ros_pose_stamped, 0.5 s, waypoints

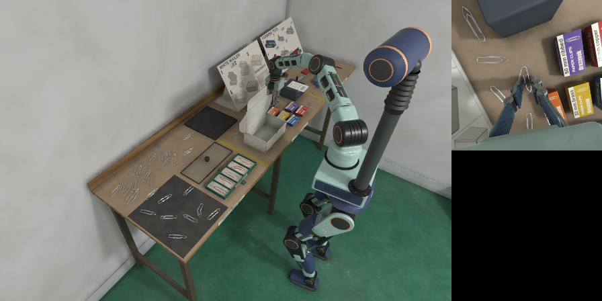R 539 -431 24, -1 -7 -100, -98 18 0, 22. Base. Camera -38 1096 1186, 37 -61 -70, -86 -51 -2
pose: {position: {x: 0.5390, y: -0.4312, z: 0.0242}, orientation: {x: 0.641, y: -0.766, z: 0.026, w: 0.027}}
gripper: {position: 0.0219}
base: {forward: 0.0000, left: 0.0000, turn_left: 0.000}

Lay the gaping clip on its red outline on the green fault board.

pose: {position: {x: 0.5391, y: -0.4312, z: 0.0243}, orientation: {x: 0.641, y: -0.766, z: 0.026, w: 0.027}}
gripper: {position: 0.0000}
